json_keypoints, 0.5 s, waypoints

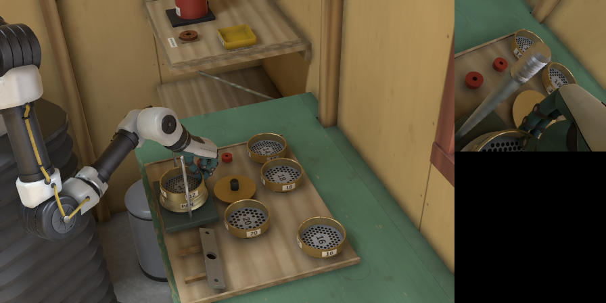R 346 -313 883, -4 2 -100, 93 -38 -5, 0, tips 14 40 124, 23 51 125, 5 51 125, -10 43 56, -22 42 51. Base. Camera -495 -1131 1820, 61 52 -60, 61 -79 -7
{"arm": {"points": [350.9, -315.3, 1003.2, 336.4, -309.4, 883.8, 355.0, -316.9, 882.9], "thumb": [14.3, 40.0, 123.7], "index": [22.9, 51.4, 125.4], "middle": [5.1, 51.5, 124.9], "ring": [-9.7, 42.8, 56.3], "little": [-22.1, 42.1, 51.0]}, "base": [0.0, 0.0, 0.000]}

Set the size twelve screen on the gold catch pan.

{"arm": {"points": [355.6, -316.3, 1044.0, 333.7, -307.8, 925.0, 366.4, -320.1, 923.3], "thumb": [14.7, 29.4, 124.1], "index": [24.2, 63.2, 125.6], "middle": [6.3, 62.5, 125.2], "ring": [-9.6, 39.8, 59.5], "little": [-22.1, 42.1, 54.1]}, "base": [0.1, 0.2, 0.000]}
